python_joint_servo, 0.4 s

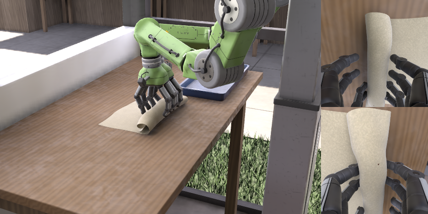R joints -24 -20 46 69 135 142 -29, 320 -41 847, -33 5 -94, -94 0 33, 36, tips 18 -25 146, 18 26 146, -18 25 146, -18 -26 147. L joints -28 -30 42 90 136 133 -20, 320 51 870, -8 -5 -100, 100 0 -8, 61, tips 19 38 147, 18 -38 146, -18 -39 147, -18 39 147. Torso joints 808. Base. Camera -241 1179 1406, 40 -83 -39, -90 -44 0
right.servo_j([-0.424, -0.356, 0.798, 1.199, 2.357, 2.487, -0.502])
right.gripper.move(0.036)
right.move_thumb(0.018, -0.025, 0.146)
right.move_index(0.018, 0.026, 0.146)
right.move_middle(-0.018, 0.025, 0.146)
right.move_ring(-0.018, -0.026, 0.147)
left.servo_j([-0.483, -0.524, 0.733, 1.574, 2.371, 2.313, -0.347])
left.gripper.move(0.061)
left.move_thumb(0.019, 0.038, 0.147)
left.move_index(0.018, -0.038, 0.146)
left.move_middle(-0.018, -0.039, 0.147)
left.move_ring(-0.018, 0.039, 0.147)
torso.move(0.808)
base.move(0.000, 0.000, 0.000)

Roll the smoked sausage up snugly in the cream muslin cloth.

right.servo_j([-0.332, 0.038, 0.799, 0.491, 2.196, 2.828, -0.873])
right.gripper.move(0.020)
right.move_thumb(0.018, -0.010, 0.142)
right.move_index(0.018, 0.006, 0.139)
right.move_middle(-0.018, 0.005, 0.139)
right.move_ring(-0.018, -0.003, 0.139)
left.servo_j([-0.752, -0.684, 0.461, 1.894, 2.436, 1.632, 0.267])
left.gripper.move(0.045)
left.move_thumb(0.019, 0.029, 0.147)
left.move_index(0.018, -0.029, 0.146)
left.move_middle(-0.018, -0.029, 0.147)
left.move_ring(-0.018, 0.029, 0.147)
